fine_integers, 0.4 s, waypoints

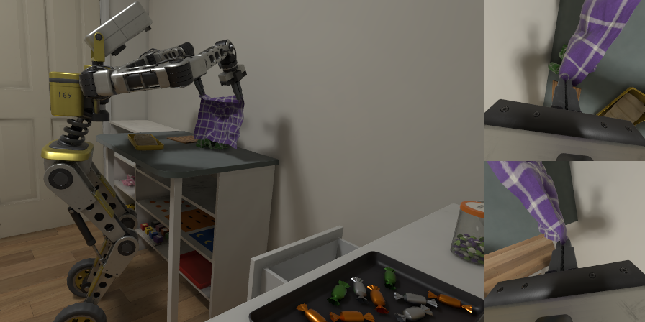R 606 -125 1089, 43 17 -88, 82 33 47, 3. L 497 147 1090, 44 18 -88, -82 -33 -47, 2. Base. Camera 161 -1490 1142, 32 92 -23, 95 -31 7
60589,-12528,108921,15760,23312,5775,264,49680,14670,108963,-22428,15213,-3756,178,0,0,0

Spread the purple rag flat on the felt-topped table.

60581,-12521,108931,15756,23307,5779,412,49683,14673,108951,-22417,15208,-3765,0,-17,0,0
